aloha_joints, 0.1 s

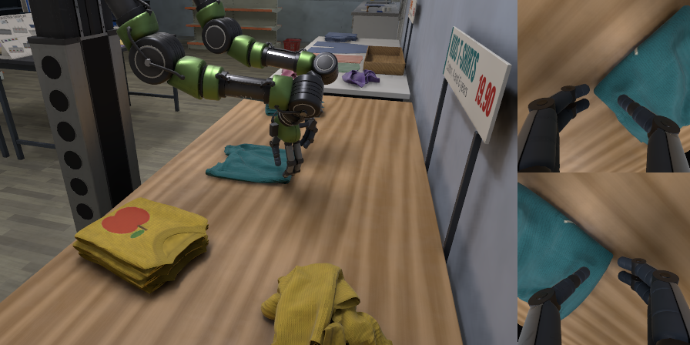R joints -8 22 63 39 -109 57, 527 -77 56, -5 10 -99, 70 -71 -11, 40, tips 0 -29 146, 12 28 147, -12 28 147. L joints -6 22 62 38 -111 55, 528 96 56, -6 -10 -99, -71 -70 11, 39, tips 0 29 145, 12 -28 147, -12 -28 146. Torso joints 737. Base. Camera 716 -988 504, -24 86 -45, 96 28 0
[-0.104, 0.381, 1.082, 0.665, -1.942, 0.964, 0.31, 0.000, 0.029, 0.145, 0.012, -0.028, 0.147, -0.012, -0.028, 0.146, -0.139, 0.375, 1.093, 0.684, -1.911, 1.003, 0.31, 0.000, -0.029, 0.146, 0.012, 0.028, 0.147, -0.012, 0.028, 0.147, 0.737, 0.000, 0.000, 0.000]

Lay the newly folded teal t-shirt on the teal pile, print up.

[-0.106, 0.401, 1.008, 0.656, -1.914, 0.936, 0.31, 0.000, 0.029, 0.145, 0.012, -0.028, 0.146, -0.012, -0.028, 0.146, -0.149, 0.405, 1.007, 0.678, -1.875, 0.986, 0.32, 0.000, -0.029, 0.146, 0.012, 0.028, 0.147, -0.012, 0.028, 0.147, 0.737, 0.000, 0.000, 0.000]
